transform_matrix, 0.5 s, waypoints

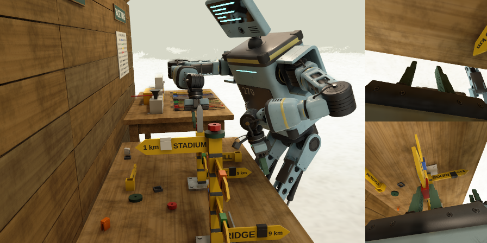R 447 29 233, 13 34 -93, -93 37 0, 15. L 325 365 113, -24 11 -96, -43 -90 0, 44. Base. Camera 1103 1367 610, -39 -89 -23, -91 41 -4
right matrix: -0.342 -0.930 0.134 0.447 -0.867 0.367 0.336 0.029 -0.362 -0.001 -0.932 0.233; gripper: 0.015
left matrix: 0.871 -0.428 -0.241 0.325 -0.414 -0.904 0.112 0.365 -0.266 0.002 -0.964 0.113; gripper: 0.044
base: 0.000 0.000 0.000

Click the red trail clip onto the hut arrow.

right matrix: -0.344 -0.930 0.130 0.448 -0.868 0.368 0.333 0.029 -0.358 0.001 -0.934 0.210; gripper: 0.000
left matrix: 0.871 -0.428 -0.242 0.325 -0.414 -0.904 0.112 0.365 -0.267 0.003 -0.964 0.112
